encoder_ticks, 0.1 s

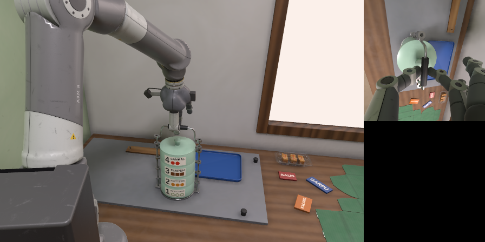R joints -2 15 -36 108 4 54 -43, 559 -255 297, 25 -7 -97, 94 -24 26, 9, tips 0 -18 175, 30 94 176, 0 15 177, -30 95 176. Torso joints 737. Base. Camera -344 -183 777, 89 -9 -45, -9 -100 1
2020,2215,1633,3280,2093,2660,1560,9,0,-18,175,30,94,176,0,15,177,-30,95,176,737,0,0,2048

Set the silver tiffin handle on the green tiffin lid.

2024,2220,1637,3287,2104,2647,1557,0,0,-3,169,30,94,176,0,-9,166,-30,95,176,737,0,0,2048
